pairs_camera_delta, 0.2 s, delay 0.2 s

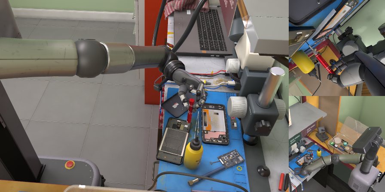R 125 27 737, -14 72 -69, 99 15 -4, 6, tips 13 30 104, 21 49 106, 5 47 106, -9 36 46. Camera 654, 0 -71 -70

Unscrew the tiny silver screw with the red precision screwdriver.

position x=+0 y=+2 z=+1 rotation rx=+0.0 ry=+0.4 rz=+0.4 grip=-6 thumb thumb_x=+2 thumb_y=+16 thumb_z=-6 index index_x=-3 index_y=-9 index_z=-3 middle middle_x=+0 middle_y=-7 middle_z=-3 ring ring_x=+0 ring_y=+0 ring_z=+0
